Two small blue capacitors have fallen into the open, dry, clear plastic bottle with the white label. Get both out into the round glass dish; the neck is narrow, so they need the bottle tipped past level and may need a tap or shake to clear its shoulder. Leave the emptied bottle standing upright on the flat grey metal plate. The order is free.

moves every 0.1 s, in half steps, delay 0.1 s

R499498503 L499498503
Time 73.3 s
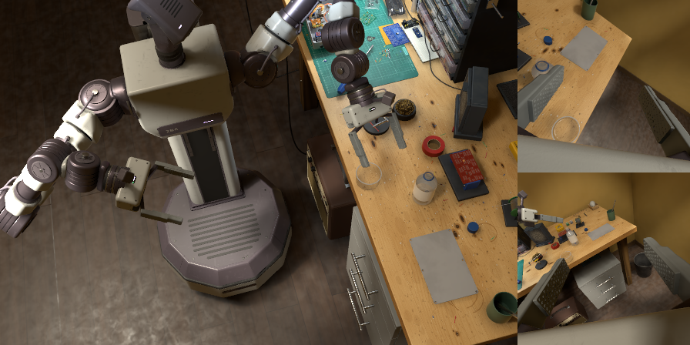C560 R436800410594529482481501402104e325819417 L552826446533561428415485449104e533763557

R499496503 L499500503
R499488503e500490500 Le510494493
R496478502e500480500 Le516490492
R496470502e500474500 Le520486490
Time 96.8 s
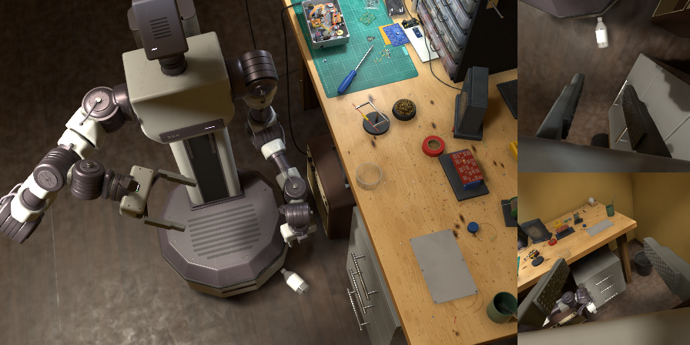C560 R436810410594529482481501402104e324828417 L495990462499600503593500536050e472912528

R500540502e502544498 L502540500e500544498
R501542504e502546498 L502544502e502544500
R501542504e500546500 L500542502e502544500
R502538502e500542500 L500540502e500544500
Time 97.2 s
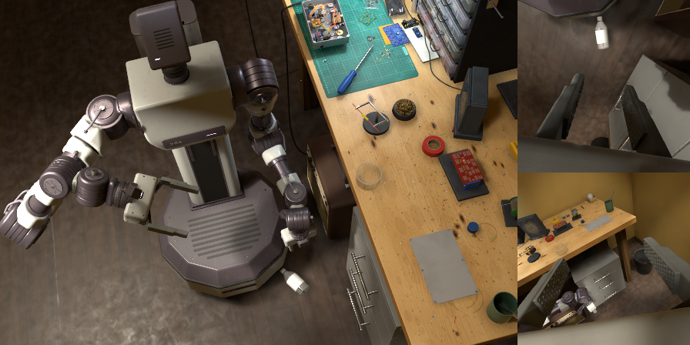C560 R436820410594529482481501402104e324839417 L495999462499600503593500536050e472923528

R502532502e502538498 L500532500e494544499
R502524502e505530497 L500524500e494538499
R502516502 L500516500e498524500
Le502510500
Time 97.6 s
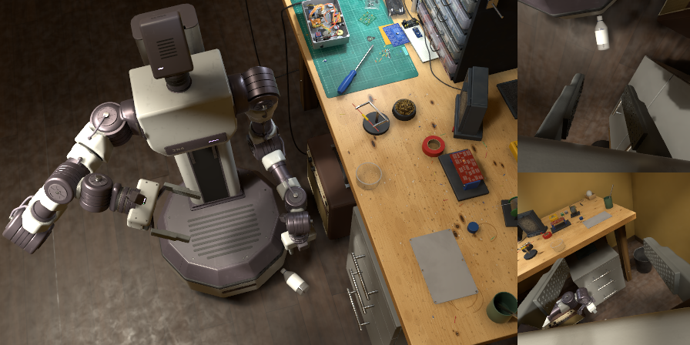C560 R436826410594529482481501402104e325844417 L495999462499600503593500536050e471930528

R501502504
hold
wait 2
L502502502
R502506502 L502506502
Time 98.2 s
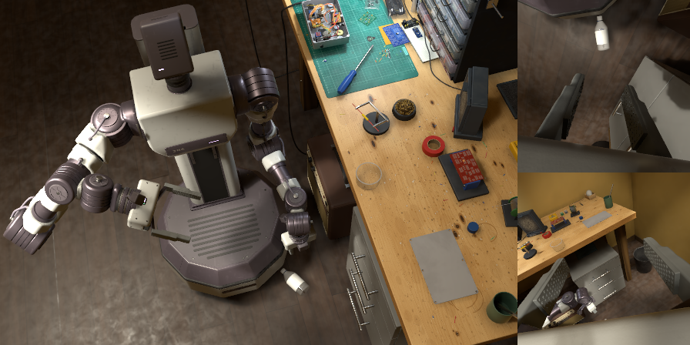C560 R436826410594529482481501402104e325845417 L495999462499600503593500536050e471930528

R502512502e500516500 L502514502e502514500
R500522502e500524500 L500522500e500526500
R500530502e500532500 L500530500e500536500
R500534502e502538498 L500534500e500538500
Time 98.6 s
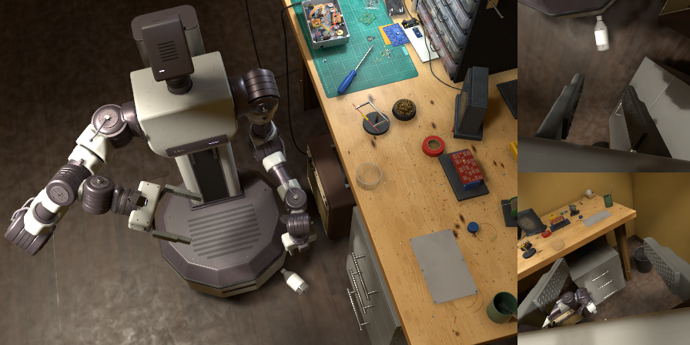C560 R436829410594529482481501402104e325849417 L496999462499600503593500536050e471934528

R502544502e502546500 L500544500e504542499
R502550502e500552500 L500552500e506544499
R502556502e498554502 L500556500e508544500
R501548504e498550502 L500548502e504544501
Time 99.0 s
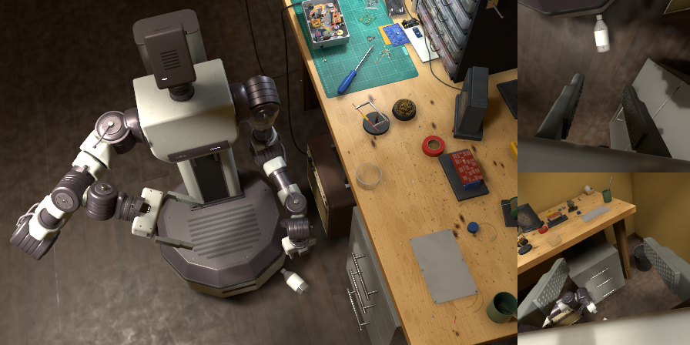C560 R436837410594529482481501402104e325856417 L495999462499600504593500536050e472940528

R501542504e500544500 L502542502e502544500
R500540502e502544498 L502540502e500544500
R500542502e502546500 L500542500e500544500
R502544502e500546500 L500544500e502544498
